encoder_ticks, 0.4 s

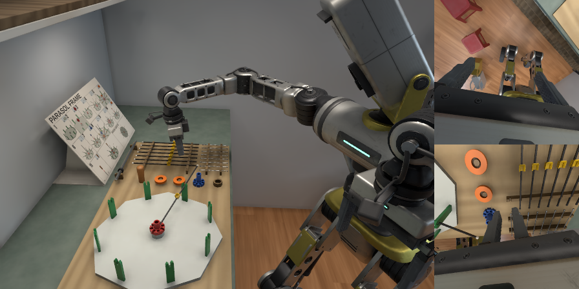R joints 70 83 -74 88 91 -95 23, 361 -502 122, -15 5 -99, -31 -95 0, 20. L joints 119 58 -82 129 124 -104 77, 282 199 322, 0 0 -100, 0 -100 0, 110. Torso joints 367. Base. Camera 650 372 701, -38 -77 -52, -90 43 3
2846,2994,1210,3049,3088,971,2305,20,3404,2706,1114,3514,3453,861,2920,110,367,0,0,2048

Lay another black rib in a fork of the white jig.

2758,3018,1166,2997,3104,1113,2321,20,3404,2706,1114,3515,3453,860,2920,110,367,0,0,2048
